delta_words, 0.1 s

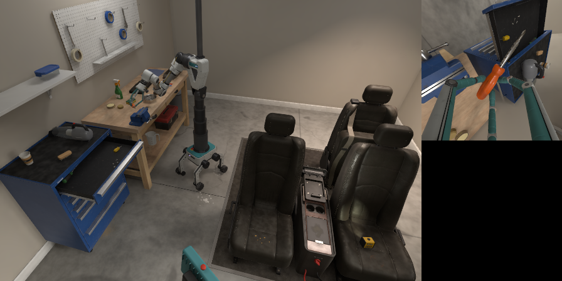R -689 1041 1895, -49 78 -39, -77 -60 -22, 33, tips 0 -23 202, 15 13 203, -22 14 202. Base. Camera 1748, 0 60 80, 100 0 0

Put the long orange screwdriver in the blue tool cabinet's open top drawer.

R away 1 tipaway 0 close 15t500511497i491489496m503498500 B541535510
